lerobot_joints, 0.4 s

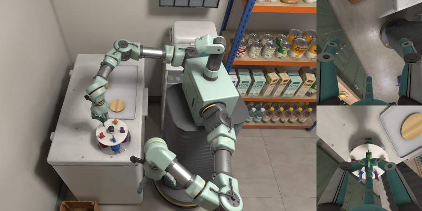R joints 100 15 -101 79 -113 103 18, 559 -63 174, 2 -5 -100, -98 -22 -1, 3, tips 0 -11 146, 8 5 147, -8 4 146. L joints 121 72 -99 122 -117 129 -85, 359 362 289, 0 0 -100, 0 -100 0, 142, tips 0 82 147, 71 -41 147, -71 -41 147. Torso joints 411. Base. Camera 455 731 1275, -15 -59 -79, -98 21 3
{"right_j1.pos": 99.5, "right_j2.pos": 15.4, "right_j3.pos": -101.2, "right_j4.pos": 79.4, "right_j5.pos": -113.5, "right_j6.pos": 102.6, "right_j7.pos": 18.0, "right_grip.pos": 2, "right_thumb_x.pos": 0.0, "right_thumb_y.pos": -10.8, "right_thumb_z.pos": 146.3, "right_index_x.pos": 8.2, "right_index_y.pos": 4.6, "right_index_z.pos": 146.8, "right_middle_x.pos": -7.6, "right_middle_y.pos": 3.8, "right_middle_z.pos": 145.7, "left_j1.pos": 121.4, "left_j2.pos": 71.6, "left_j3.pos": -98.6, "left_j4.pos": 121.8, "left_j5.pos": -116.6, "left_j6.pos": 128.9, "left_j7.pos": -84.6, "left_grip.pos": 100, "left_thumb_x.pos": 0.0, "left_thumb_y.pos": 82.0, "left_thumb_z.pos": 146.6, "left_index_x.pos": 71.1, "left_index_y.pos": -41.0, "left_index_z.pos": 146.5, "left_middle_x.pos": -71.1, "left_middle_y.pos": -41.0, "left_middle_z.pos": 146.5, "t1.pos": 410.6, "forward.pos": 0.0, "left.pos": 0.0, "turn_left.pos": 0.0}

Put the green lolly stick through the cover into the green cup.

{"right_j1.pos": 95.2, "right_j2.pos": 15.3, "right_j3.pos": -102.0, "right_j4.pos": 79.4, "right_j5.pos": -115.5, "right_j6.pos": 98.9, "right_j7.pos": 20.3, "right_grip.pos": 0, "right_thumb_x.pos": 1.0, "right_thumb_y.pos": 2.2, "right_thumb_z.pos": 139.3, "right_index_x.pos": -3.7, "right_index_y.pos": -8.3, "right_index_z.pos": 137.8, "right_middle_x.pos": -1.6, "right_middle_y.pos": 0.8, "right_middle_z.pos": 142.7, "left_j1.pos": 121.4, "left_j2.pos": 71.6, "left_j3.pos": -98.5, "left_j4.pos": 121.8, "left_j5.pos": -116.6, "left_j6.pos": 128.9, "left_j7.pos": -84.6, "left_grip.pos": 100, "left_thumb_x.pos": 0.0, "left_thumb_y.pos": 82.0, "left_thumb_z.pos": 146.6, "left_index_x.pos": 71.1, "left_index_y.pos": -41.1, "left_index_z.pos": 146.5, "left_middle_x.pos": -71.1, "left_middle_y.pos": -41.0, "left_middle_z.pos": 146.5, "t1.pos": 410.6, "forward.pos": 0.1, "left.pos": 0.0, "turn_left.pos": 0.0}
